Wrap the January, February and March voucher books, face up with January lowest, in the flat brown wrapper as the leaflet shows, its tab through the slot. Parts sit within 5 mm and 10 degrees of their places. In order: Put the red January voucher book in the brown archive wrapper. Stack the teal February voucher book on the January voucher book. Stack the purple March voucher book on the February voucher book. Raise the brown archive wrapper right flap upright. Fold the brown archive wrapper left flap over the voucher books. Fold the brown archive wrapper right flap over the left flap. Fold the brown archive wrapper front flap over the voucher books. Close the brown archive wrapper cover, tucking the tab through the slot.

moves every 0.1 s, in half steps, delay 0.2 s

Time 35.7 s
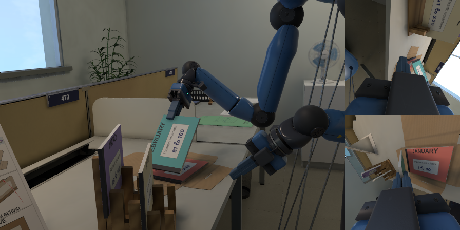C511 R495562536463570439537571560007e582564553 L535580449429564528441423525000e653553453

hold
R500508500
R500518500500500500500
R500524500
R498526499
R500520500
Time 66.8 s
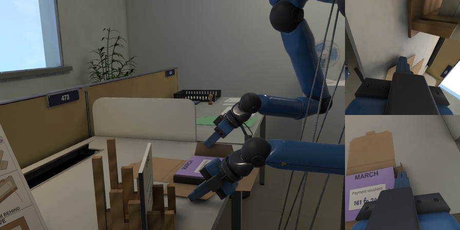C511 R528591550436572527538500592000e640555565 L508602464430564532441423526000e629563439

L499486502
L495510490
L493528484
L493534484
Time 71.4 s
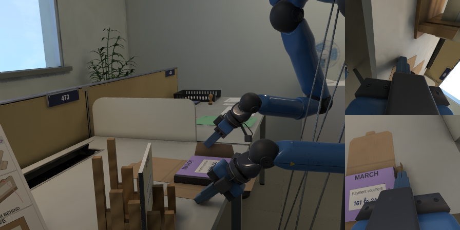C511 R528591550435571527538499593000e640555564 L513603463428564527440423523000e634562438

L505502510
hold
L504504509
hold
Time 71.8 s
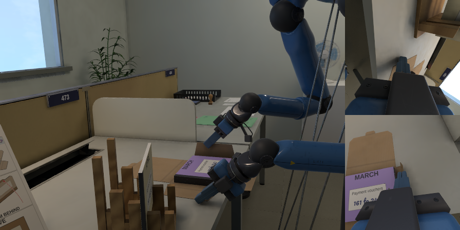C511 R528591550436571527538498593001e640555564 L513603463428564527440423523000e634562437

hold
L502502508
L502500508
L502498508
L502494508
R498500496 L502492508
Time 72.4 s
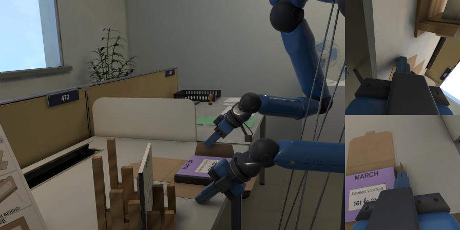C511 R528591550436571528538498593001e640555564 L513603463428564526440423524000e634562437

L502490508
L502488508
L502490508
L502494508
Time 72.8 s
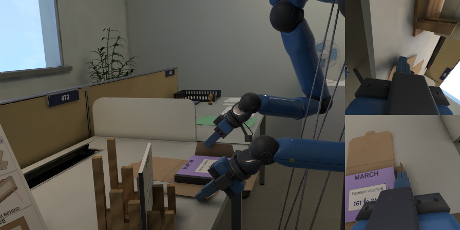C511 R528591550436571528538498593001e640555565 L513601464428565526440424524000e634562437

hold
hold
hold
hold
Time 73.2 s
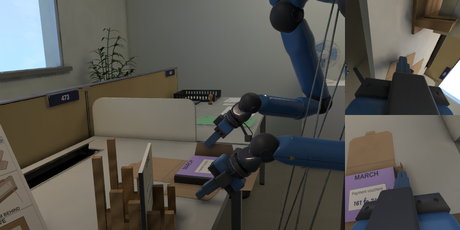C511 R528591550435571527537499593001e639555565 L514601465429565527440424524000e635562437

hold
hold
R498500499501498503500 L507496497
R499500497501492503500 L517492494
R501500498498486503500 L532492494500496500500
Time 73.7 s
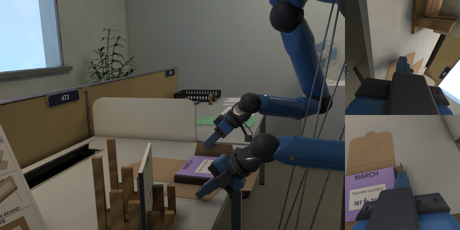C511 R528591550435571527537499593001e640555565 L514600465429564528440424523000e634562437

R501498498499480502500 L546494493500494500500
R503500499502476501500 L559498496500492500500
R504500498502476501500 L565504497500488500500
R503500499501482503500 L567508498500486500500
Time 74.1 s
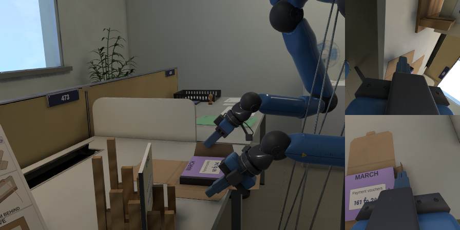C511 R528590549432571518526500597000e643554562 L522599463428565525439424521000e641559435

R500500500501490503500 L567508498500486500500
L564508499500488500500
R500498500502496501500 L558506500500490500500
L544504501500492500500
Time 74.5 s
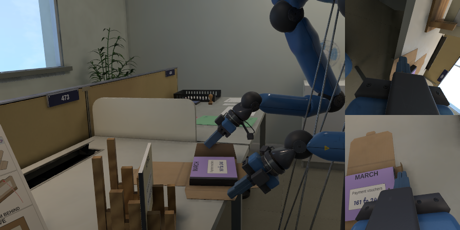C511 R528591549431571511516500599001e648552557 L537601463426565518437424515000e653552423

L527502498502494501500
L513502498502496501500
hold
hold
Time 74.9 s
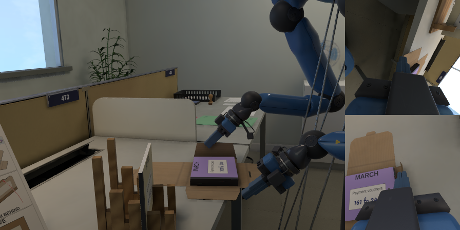C511 R528590549431571510515500599001e648552556 L545601462425564514437424512000e653547408

hold
L501510503500498500500
L500520504500496500500
L493528503498494499500
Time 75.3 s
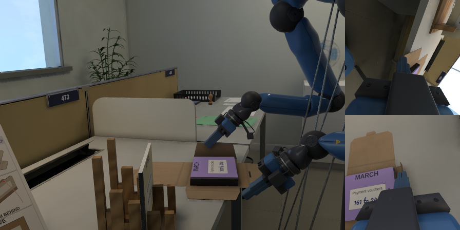C511 R528590549431571510515500599001e648552556 L546602462425564514437423511000e652547407

L486532503
L478528505499498502500
L476520504
L482504503
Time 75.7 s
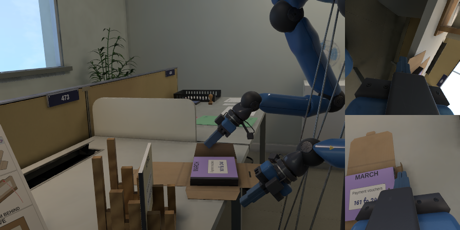C511 R528590549431571510515500599001e648552556 L543608463424565511436424510000e648549407

L489488503
L495472504
L500464507
L502464513
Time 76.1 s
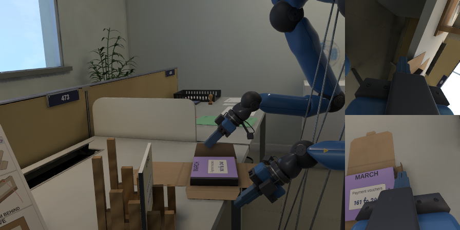C511 R528591549431571510515500599001e648552556 L540608464424564510437423510000e647552412

L501470514
R500500500501498503500 L498488503
L498506492
L497516482
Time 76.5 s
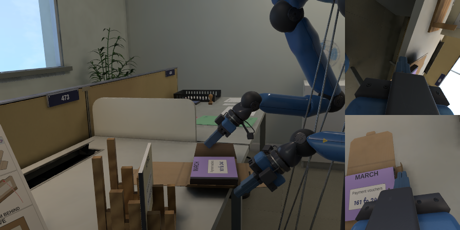C511 R528591549431571511515500599001e648552557 L540601466424564511436423510000e645551409

L497520475
L497514470
L497504470
L500490477
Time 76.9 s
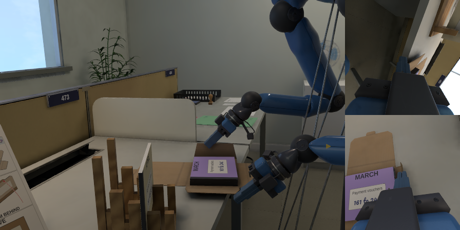C511 R528591549431571511515500599001e648552557 L539605462424564511437423510000e649551413

L501478487
L501478494
L502486497
hold
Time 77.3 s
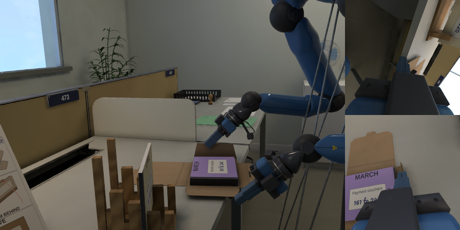C511 R528591549431571511515500599001e648552557 L539602457424564511437423510000e656549419

hold
hold
R500500500501502503500 L504494500
R500500500501508503500 L511488502501500498500
R500500500502514501500 L517484510500502493500
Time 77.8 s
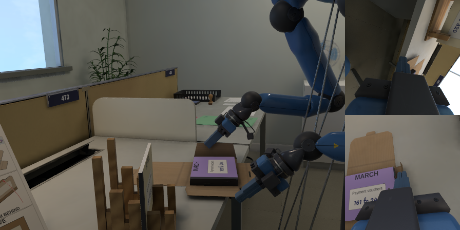C511 R528591549431571511515500599001e648552557 L540601457424564511437423510000e656549420

R499500502502520501500 L520480521497506486500
R499500502501524503500 L516482540493508477500
R499500502499524502500 L511488556492510470500
R497500501499518502500 L505492566492512467500
